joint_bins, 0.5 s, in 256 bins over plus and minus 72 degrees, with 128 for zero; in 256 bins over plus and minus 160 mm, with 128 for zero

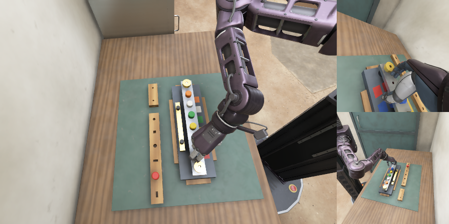R joints 72 74 -91 133 40 -63 69, 424 -225 83, 0 1 -100, 100 6 0, 46, tips 13 10 105, 18 68 105, 5 69 105, -8 34 55, -18 33 50. Torso joints 695. Base. Camera 574 -166 599, -24 -40 -89, -82 56 -3

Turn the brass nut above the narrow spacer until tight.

126 118 129 133 123 116 138 143 128 128 128 129 131 128 128 127 128 128 128 128 128 128 128 128 128 128 128
